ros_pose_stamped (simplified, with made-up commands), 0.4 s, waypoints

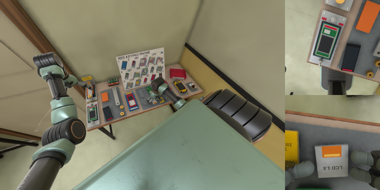R 408 -371 13, 0 2 -100, 7 100 2, 44, tips 0 -31 130, 12 30 131, -12 30 131. L 626 88 244, 0 0 -100, 0 -100 0, 126, tips 0 75 145, 12 -74 147, -12 -74 147. Base. Head -35 55. Camera 113 -42 735, 46 -32 -82, -57 -82 0
right_pose: {position: {x: 0.4079, y: -0.3712, z: 0.0135}, orientation: {x: 0.036, y: 0.999, z: 0.010, w: 0.001}}
right_gripper: {position: 0.0440}
right_thumb: {thumb_x: 0.0000, thumb_y: -0.0312, thumb_z: 0.1296}
right_index: {index_x: 0.0115, index_y: 0.0301, index_z: 0.1311}
right_middle: {middle_x: -0.0115, middle_y: 0.0296, middle_z: 0.1310}
left_pose: {position: {x: 0.6256, y: 0.0882, z: 0.2445}, orientation: {x: -1.000, y: -0.001, z: 0.001, w: 0.001}}
left_gripper: {position: 0.1261}
left_thumb: {thumb_x: 0.0000, thumb_y: 0.0751, thumb_z: 0.1454}
left_index: {index_x: 0.0115, index_y: -0.0741, index_z: 0.1465}
left_middle: {middle_x: -0.0115, middle_y: -0.0741, middle_z: 0.1465}
base: {forward: 0.0000, left: 0.0000, turn_left: 0.000}
head: {pan: -0.608, tilt: 0.966}

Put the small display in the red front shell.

right_pose: {position: {x: 0.4081, y: -0.3714, z: 0.0102}, orientation: {x: 0.036, y: 0.999, z: 0.010, w: 0.001}}
right_gripper: {position: 0.0437}
right_thumb: {thumb_x: 0.0000, thumb_y: -0.0316, thumb_z: 0.1294}
right_index: {index_x: 0.0115, index_y: 0.0299, index_z: 0.1311}
right_middle: {middle_x: -0.0115, middle_y: 0.0302, middle_z: 0.1311}
left_pose: {position: {x: 0.6254, y: 0.0880, z: 0.2446}, orientation: {x: -1.000, y: 0.000, z: 0.001, w: 0.000}}
base: {forward: -0.0001, left: 0.0001, turn_left: 0.000}
head: {pan: -0.606, tilt: 0.965}
